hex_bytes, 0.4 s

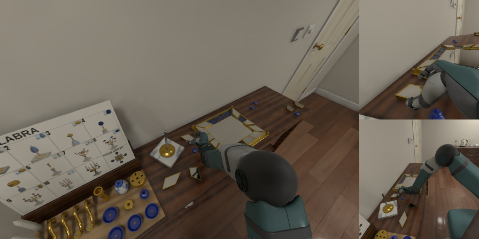R 72 676 512, -62 60 51, 64 0 77, 39, tips 15 9 124, 16 84 126, 7 43 74. Base. Head 57 46. Camera 1514, 0 72 70, 100 0 0

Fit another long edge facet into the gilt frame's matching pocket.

7D97F19528228007E5AB77FF8518008007CA800800800800800800800800800
